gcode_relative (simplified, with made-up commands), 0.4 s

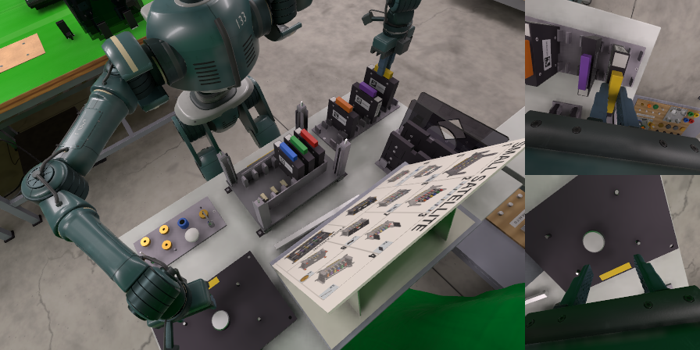R 544 -387 113, 0 0 -100, -27 -96 0, 62. L 313 413 165, 0 0 -100, 0 100 0, 14. Base. Camera 731 -255 763, -49 23 -84, 57 81 -11

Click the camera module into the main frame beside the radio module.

T2 G91 G1 X37.2 Y-24.4 Z82.9 A0.0 B0.0 C0.0 S0.0
